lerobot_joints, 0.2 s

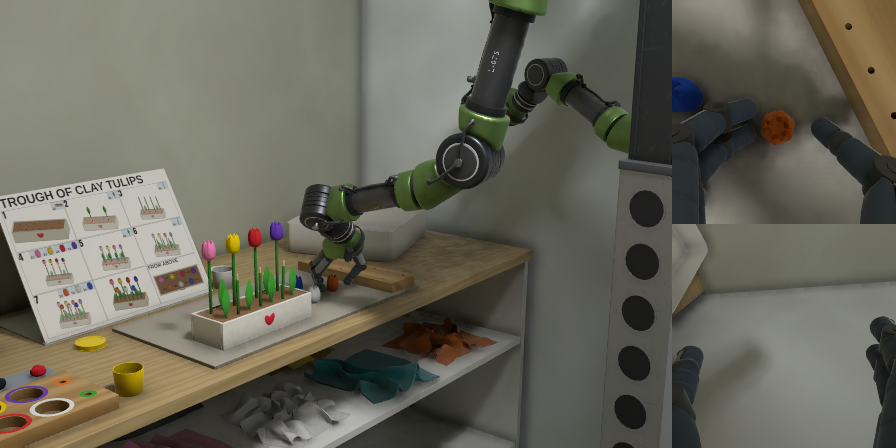R joints 4 -12 130 0 -75 0, 572 -253 372, 99 -7 -12, 12 0 99, 126, tips 0 -75 146, 12 74 147, -12 74 147. L joints 19 7 67 48 -87 30, 544 244 31, 47 -19 -87, -37 -93 0, 43, tips 0 31 146, 12 -29 146, -12 -30 146. Torso joints 776. Base. Camera -872 1472 611, 73 -64 -23, -66 -75 0
{"right_j1.pos": 3.6, "right_j2.pos": -12.3, "right_j3.pos": 130.1, "right_j4.pos": -0.5, "right_j5.pos": -74.6, "right_j6.pos": 0.2, "right_grip.pos": 100, "right_thumb_x.pos": 0.0, "right_thumb_y.pos": -74.9, "right_thumb_z.pos": 145.6, "right_index_x.pos": 11.5, "right_index_y.pos": 73.7, "right_index_z.pos": 146.7, "right_middle_x.pos": -11.5, "right_middle_y.pos": 73.7, "right_middle_z.pos": 146.7, "left_j1.pos": 18.7, "left_j2.pos": 7.3, "left_j3.pos": 67.5, "left_j4.pos": 47.7, "left_j5.pos": -86.9, "left_j6.pos": 30.3, "left_grip.pos": 34, "left_thumb_x.pos": 0.0, "left_thumb_y.pos": 30.5, "left_thumb_z.pos": 145.6, "left_index_x.pos": 11.5, "left_index_y.pos": -29.2, "left_index_z.pos": 146.3, "left_middle_x.pos": -11.5, "left_middle_y.pos": -29.5, "left_middle_z.pos": 146.3, "t1.pos": 776.2, "forward.pos": 0.0, "left.pos": 0.0, "turn_left.pos": 0.0}

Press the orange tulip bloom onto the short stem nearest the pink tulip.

{"right_j1.pos": 3.6, "right_j2.pos": -12.3, "right_j3.pos": 130.1, "right_j4.pos": -0.4, "right_j5.pos": -74.6, "right_j6.pos": 0.2, "right_grip.pos": 100, "right_thumb_x.pos": 0.0, "right_thumb_y.pos": -74.8, "right_thumb_z.pos": 145.6, "right_index_x.pos": 11.5, "right_index_y.pos": 73.6, "right_index_z.pos": 146.8, "right_middle_x.pos": -11.5, "right_middle_y.pos": 73.6, "right_middle_z.pos": 146.8, "left_j1.pos": 18.8, "left_j2.pos": 7.3, "left_j3.pos": 67.5, "left_j4.pos": 47.7, "left_j5.pos": -86.9, "left_j6.pos": 30.3, "left_grip.pos": 30, "left_thumb_x.pos": 0.0, "left_thumb_y.pos": 25.5, "left_thumb_z.pos": 145.6, "left_index_x.pos": 11.5, "left_index_y.pos": -25.2, "left_index_z.pos": 146.3, "left_middle_x.pos": -11.5, "left_middle_y.pos": -24.5, "left_middle_z.pos": 146.3, "t1.pos": 776.3, "forward.pos": 0.0, "left.pos": 0.0, "turn_left.pos": 0.0}
